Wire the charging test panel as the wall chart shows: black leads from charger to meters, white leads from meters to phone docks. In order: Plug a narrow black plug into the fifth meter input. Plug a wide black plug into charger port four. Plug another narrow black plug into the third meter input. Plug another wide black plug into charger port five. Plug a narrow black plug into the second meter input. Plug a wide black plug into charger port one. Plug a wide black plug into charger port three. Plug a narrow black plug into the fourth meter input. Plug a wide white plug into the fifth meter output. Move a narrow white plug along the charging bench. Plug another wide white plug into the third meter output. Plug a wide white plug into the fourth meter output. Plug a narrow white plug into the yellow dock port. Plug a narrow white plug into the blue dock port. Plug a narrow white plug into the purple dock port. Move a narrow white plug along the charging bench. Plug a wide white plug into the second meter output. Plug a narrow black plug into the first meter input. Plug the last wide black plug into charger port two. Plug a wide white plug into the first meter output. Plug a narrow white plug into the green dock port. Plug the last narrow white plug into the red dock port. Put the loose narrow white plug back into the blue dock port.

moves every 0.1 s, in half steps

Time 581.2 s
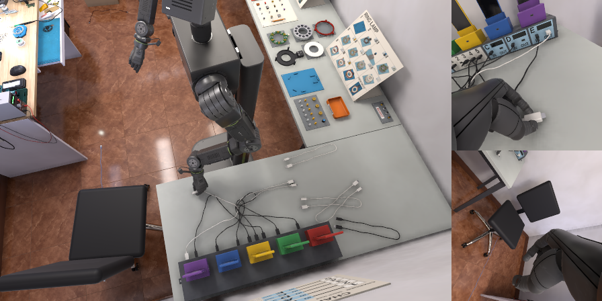C568 R382765474457590504489500401015t513520605i513559605m506537562r492534555l482533550e428669536 L457827326471594482447499585004t511473604i514451606m506462553r492464547l481465543e521748364

Lt500502500i500498500
Lt501502500i500498500
Lt501504500i500496500
Lt501510500i499489499m500500502r500501503l501501503
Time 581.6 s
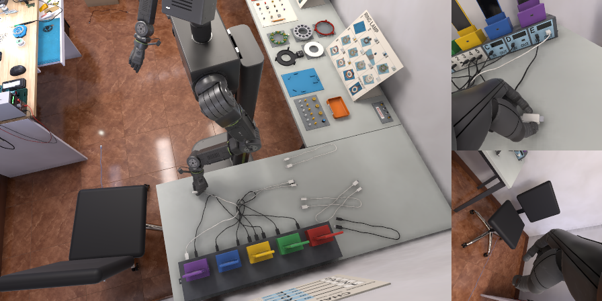C568 R382765474457590504489500401015t513520605i513559605m506537562r492534555l482533550e428669536 L457827326471594482447499585007t511475604i514448606m506462553r492464547l481465543e521748364

Lt502511500i499489499m500501506l501502504
Lt502510500i499490499m500500505r500502506l501503504
Lt501507500i499494499m500500505l500501504
Lt500499500i499498500m499500505r500501505l500501504
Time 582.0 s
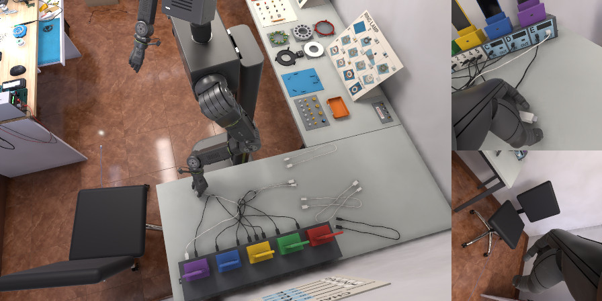C568 R382765474457590504489500401015t513520605i513559605m506537562r492534555l482533550e428669536 L457827326471594482447499585024t513486604i513437605m506463559r492466552l482467547e521748364

Lt500491500i501505500m500501503
L502488500t500485498i501511499m500500499r500499500l501500499
L504472499t500489499i501509499m500500497r500500497
L511460504i500506499
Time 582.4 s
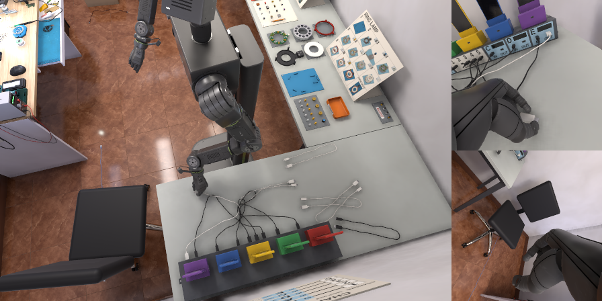C568 R382765474457590504489500401015t513520605i513559605m506537562r492534555l482533550e428669536 L457824326471594482447499585007t513474603i513446604m505463559r492466553l482467548e522748364

L520458510t499506501i499496501m500500502r500500502l500500501
L527462515m500501503r500500502
L530466517
L525474513m500500502r500500501l500500501
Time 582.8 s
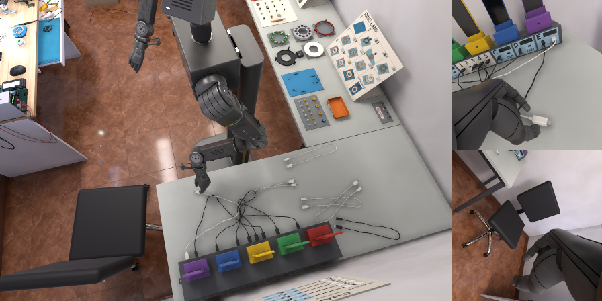C568 R382765474457590504489500401015t513520605i513559605m506537562r492534555l482533550e428669536 L461819329471594482447499585014t512480604i513441605m505464562r492466554l482467549e528745366

Lr500500501l500500501
hold
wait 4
L502502498
hold
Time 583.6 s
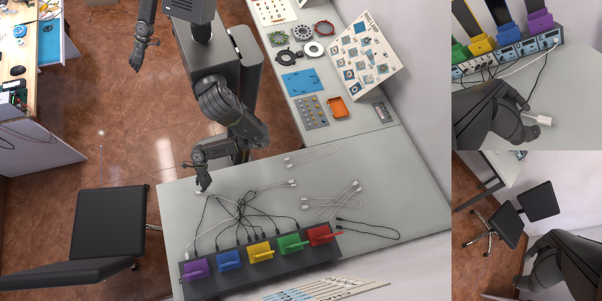C568 R382765474457590504489500401015t513520605i513559605m506537562r492534555l482533550e428669536 L462817330471594482447499585016t512481604i512441605m505464563r492466555l482467550e530744367

hold
L502500498
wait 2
L502468500
L500436500e516488531
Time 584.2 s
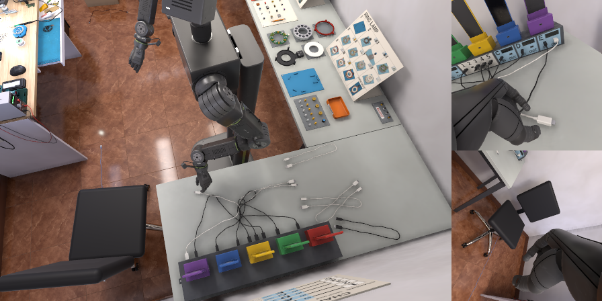C568 R382765474457590504489500401015t513520605i513559605m506537562r492534555l482533550e428669536 L463816330471594482447499585016t512481604i512441605m505464563r492466555l482467550e530743367

L500416498e517484558
L502420498e508486574
L502446498e503490555
L502472500
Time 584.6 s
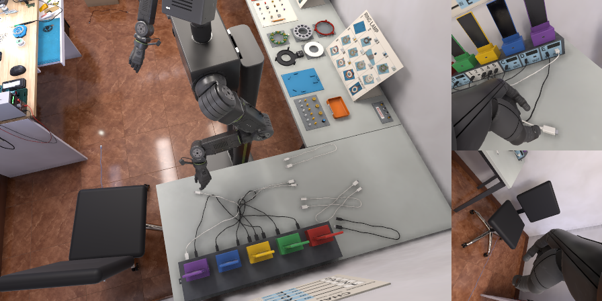C568 R382765474457590504489500401015t513520605i513559605m506537562r492534555l482533550e428669536 L463803330471594483447499585016t512481604i512441605m505464563r492466555l482467550e533741376

hold
hold
hold
hold
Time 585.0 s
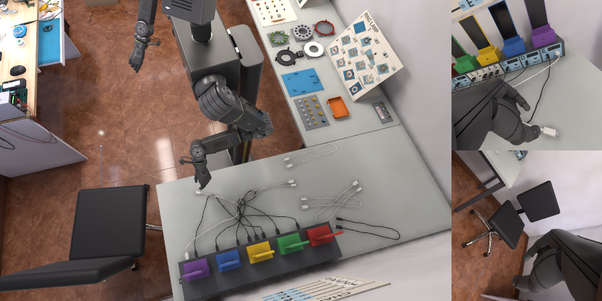C568 R382765474457590504489500401015t513520605i513559605m506537562r492534555l482533550e427669536 L462802330471594482447499585016t512481604i512441605m505464563r492466555l482467550e533741377

B501501505
B502502514
B504504525
B505505535
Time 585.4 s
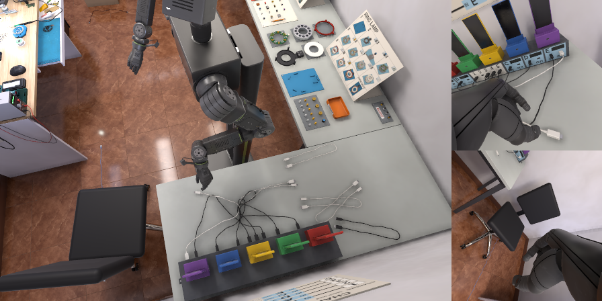C568 R380765470457590502493499400015t513520605i513559605m506537562r492534555l482533550e423669532 L465802328471594481444500583016t512481604i512441605m505464563r492466555l482467550e534741378

B507507544
B508508553
B509510561
B510511569
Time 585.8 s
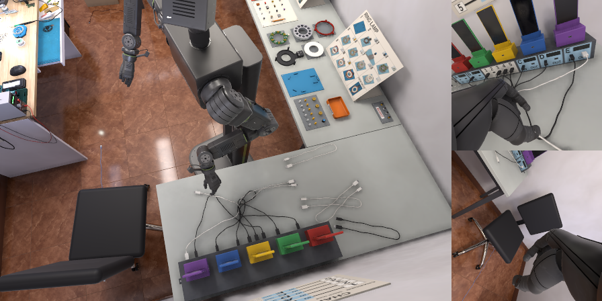C568 R372765449457590496507499400015t513520605i513559605m506537562r492534555l482533550e406669518 L477802321474594477433499574016t512481604i512441605m505464563r492466555l482467550e538741381

B511512575
B512512580
B512513583
B513513585
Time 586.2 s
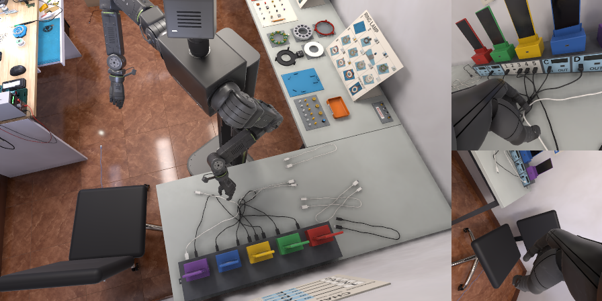C568 R366765416459590487529500404015t513520605i513559605m506537562r492534555l482533550e384669490 L497802315480594472418499557016t512481604i512441605m505464563r492466555l482467550e543741386

B513514586
B512513586
B512513584
B512513581
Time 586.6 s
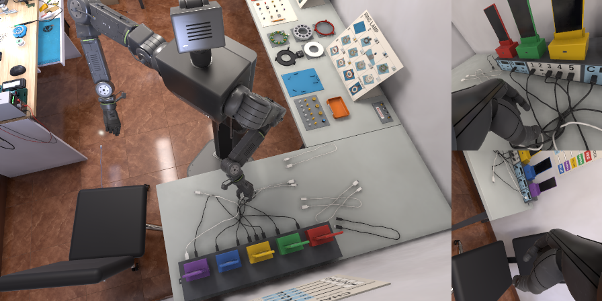C568 R368765380463590478551500414015t513520605i513559605m506537562r492534555l482533550e367669456 L519802312487594468407499536016t512481604i512441605m505464563r492466555l482467550e547741393

B512512576
B510511571
B509510564
B508509557
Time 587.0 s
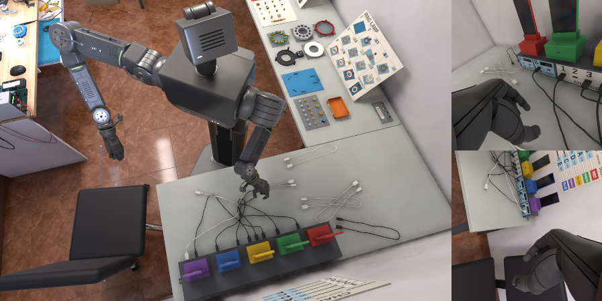C568 R375766353468590472566500425015t513520605i513559605m506537562r492534555l482533550e360669424 L536802314493594467402499518016t512481604i512441605m505464563r492466555l482467550e549741399

B508507548
B506506539
B504504528
B503503518
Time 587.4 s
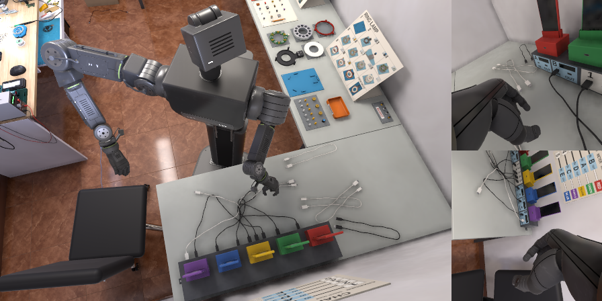C568 R384765335472590468575500434015t513520605i513559605m506537562r492534555l482533550e359669406 L548802318498594466400499505016t512481604i512441605m505464563r492466555l482467550e549741403

hold
hold
hold
hold
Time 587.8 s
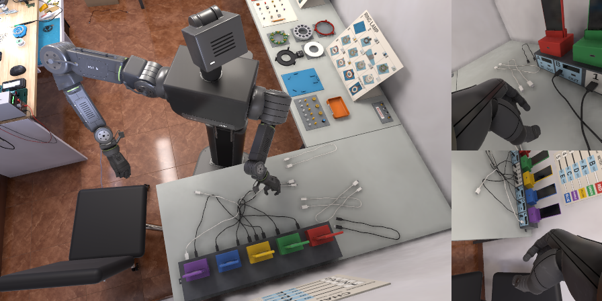C568 R385765332473590467577500436015t513520605i513559605m506537562r492534555l482533550e359669404 L550802318498594466400499503016t512481604i512441605m505464563r492466555l482467550e549741403

hold
hold
L509500513510512500500
L518500527520524498500
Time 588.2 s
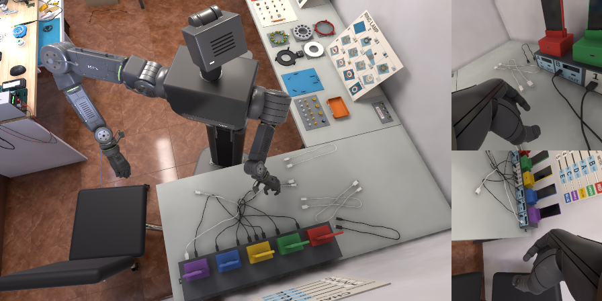C568 R385765332473590467577500436015t513520605i513559605m506537562r492534555l482533550e359669404 L550802319498594467400499504016t512481604i512441605m505464563r492466555l482467550e550740404

L526500542532538496500
L532498547537546493500
L535500544543550490500e571466507
L536500540542552486500e547472509
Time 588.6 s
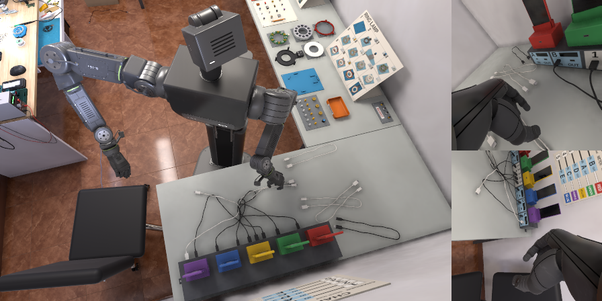C568 R385765332473590467577499436015t513520605i513559605m506537562r492534555l482533550e359669404 L554802327496599487404500528016t512481604i512441605m505464563r492466555l482467550e561735406

L537500532541552482500e523480512
L538500525539552480500e505486513
L538500519538552476500e507490507
L540502515538550474500e509494502
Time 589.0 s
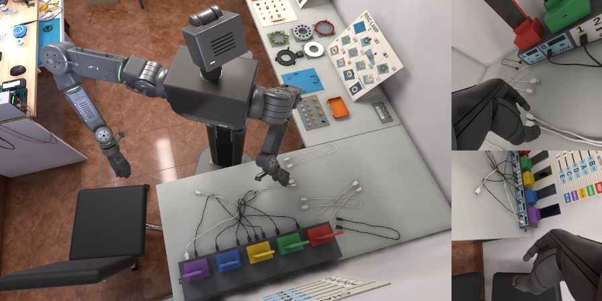C568 R385765332473590467577500436015t513520605i513559605m506537562r492534555l482533550e359669404 L561802332507599511417500556016t512481604i512441605m505464563r492466555l482467550e564732408

L539504511535552471500e502498502
L538506509532552467500e495498505
L539512511528552466500e497496507
L540518515526552464500e500494508
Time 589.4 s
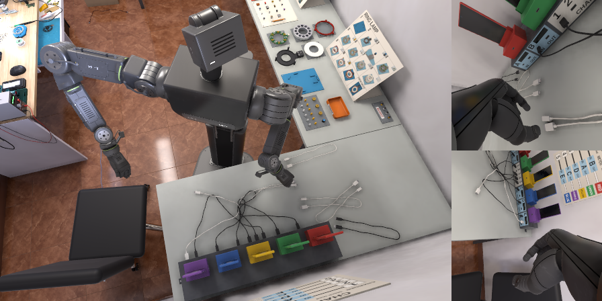C568 R385765332473590467577500436015t513520605i513559605m506537562r492534555l482533550e359669404 L568803335531592524438500579016t512481604i512441605m505464563r492466555l482467550e564731408

L545536520523550463500e511494502
L547554523519550462500e519496492
L543564520514544467500e519502484
L529566515511536473500
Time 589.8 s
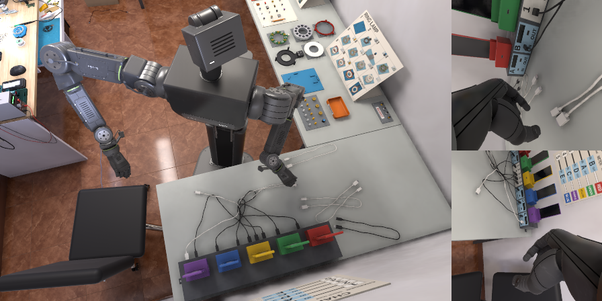C568 R385765332473590467577500436015t513520605i513559605m506537562r492534555l482533550e359669404 L575808338554581523461500592016t512481604i512441605m505464563r492466555l482467550e567731407

L516564509508528478500
L505560505505522483500
L500542502502514489500
L500520500501508494500
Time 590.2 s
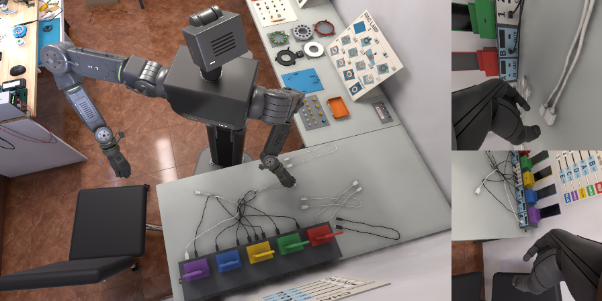C568 R385765332473590467577500436015t513520605i513559605m506537562r492534555l482533550e359669404 L579820339569571516478500598016t512481604i512441605m505464563r492466555l482467550e566734403

hold
hold
hold
L489504508500498502500
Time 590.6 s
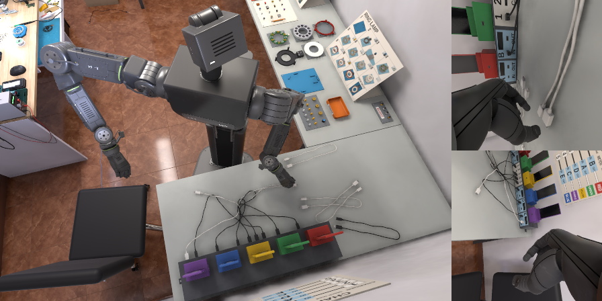C568 R385765332473590467577500436015t513520605i513559605m506537562r492534555l482533550e359669404 L579820339570570515479500598016t512481604i512441605m505464563r492466555l482467550e566735403

L479506516
L477514517
L484518511500500502500
L495524505
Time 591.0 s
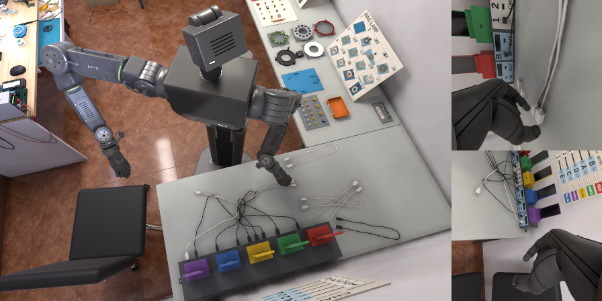C568 R385765332473590467577500436015t513520605i513559605m506537562r492534555l482533550e359669404 L575823342569571515479500598016t512481604i512441605m505464563r492466555l482467550e564735404

L498524502
L502526500
L502524498
L503518495
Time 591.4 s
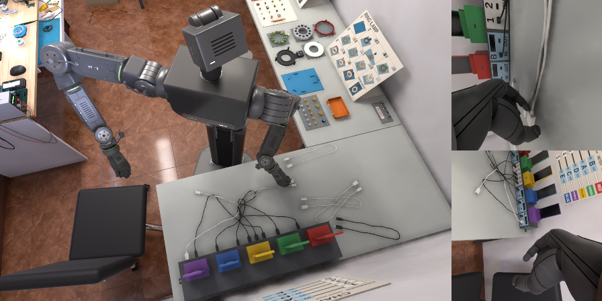C568 R385765332473590467577500436015t513520605i513559605m506537562r492534555l482533550e359669404 L575827342569571515479500598016t512481604i512441605m505464563r492466555l482467550e563737402

L502508491
L504502487
L506500487
L509500492
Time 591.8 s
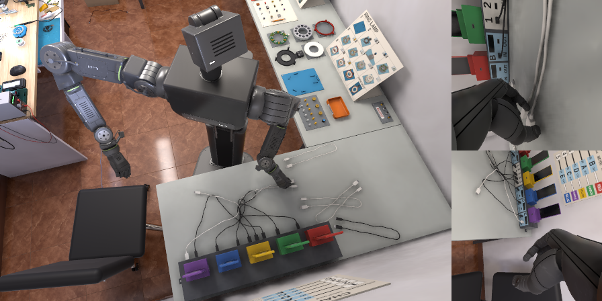C568 R385765332473590467577500436015t513520605i513559605m506537562r492534555l482533550e359669404 L575827340569571515479500598016t512481604i512441605m505464563r492466555l482467550e563738400

L512500498
L515500501
L517502503
L517502503
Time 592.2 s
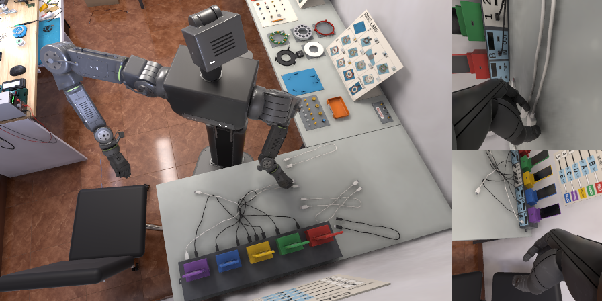C568 R385765332473590467577500436015t513520605i513559605m506537562r492534555l482533550e359669404 L578827340568571515478500598016t512481604i512441605m505464563r492466555l482467550e564738400

L515502503
L511500502
hold
hold
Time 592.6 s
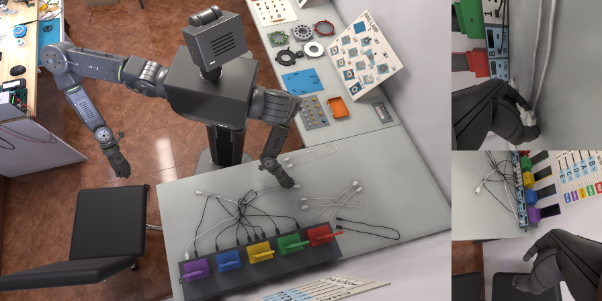C568 R385765332473590467577500436015t513520605i513559605m506537562r492534555l482533550e359669404 L579827340568571515479500598016t512481604i512441605m505464563r492466555l482467550e565737400

hold
L502502502500504500500t501498500i501503500
L505502503500506500500t500495500i500505500
L505502503500506500500
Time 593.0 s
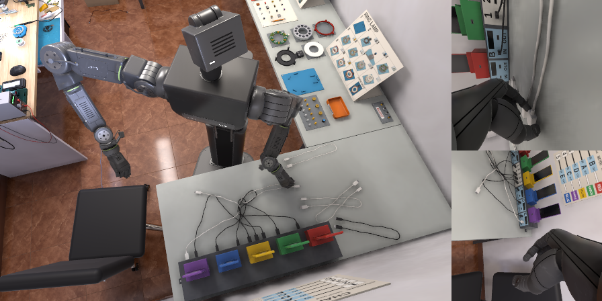C568 R385765332473590467577500436015t513520605i513559605m506537562r492534555l482533550e359669404 L579828340569571514481500598012t512478604i513444605m505464563r492466555l482467550e565737400

Lt500496500i500505500
Lt500497500i500505500
Lt501497500i501505500
Lt500497500i501506500
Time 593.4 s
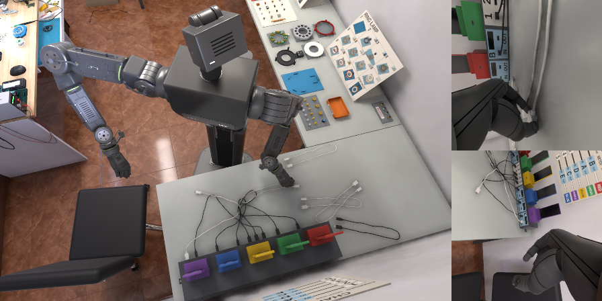C568 R385765332473590467577500436015t513520605i513559605m506537562r492534555l482533550e359669404 L580827340569571513482500598007t513475604i513447606m505464563r492466555l482467550e566737401

Lt500496500i501507499
Lt500497499i501507498m500500499
Lt501491497i502511496m500500498r500500498l500499498
Lt502486495i503515494m500500497l501500498
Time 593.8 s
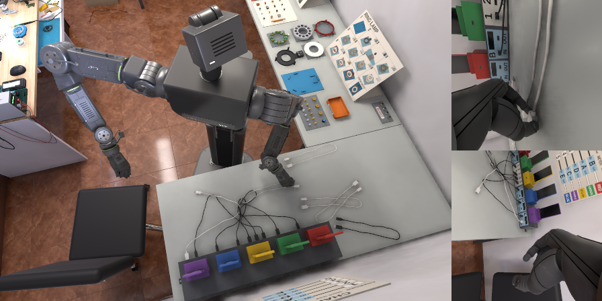C568 R385765332473590467577500436015t513520605i513559605m506537562r492534555l482533550e359669404 L580827340569571513482500598005t512474604i513449605m506464561r492466554l482467549e566737401

Lr500500497
Lm500500497l501500498
L500498500m500500497r500500498
L495478497r500500498l500500498
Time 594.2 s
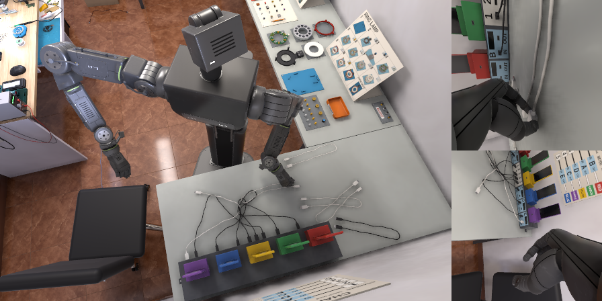C568 R385765332473590467577500436015t513520605i513559605m506537562r492534555l482533550e359669404 L579827340569571513482500598005t513473604i514449605m506464558r492466552l483467547e566737401

L488454490500502500500m500500497r500500498l500500498
L466436474500516500500t501491498i501510497r500500498
L441434459500532500500t501492498i500508498m500500497r500500498l500499498
L417444443500546500500t501490497i500510497r500499498
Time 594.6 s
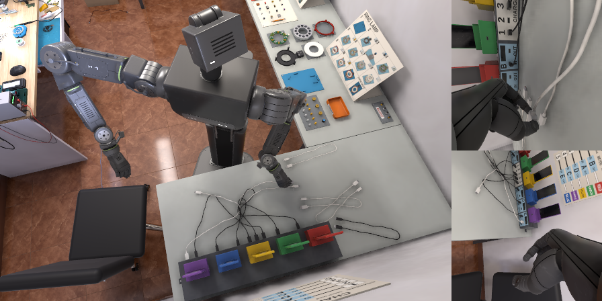C568 R385765332473590467577500436015t513520605i513559605m506537562r492534555l482533550e359669404 L573817336570571506492500600005t513474604i513449606m506463555r492466549l482466545e568733404

L403456431500552500500t501489496i501511496m500500498
L394468427500556500500t502487496i502513495m500499498r500499499l500499499
L391476423500558500500t502486496i503514495r500499499
L389486424500560500500i502514495l500499499
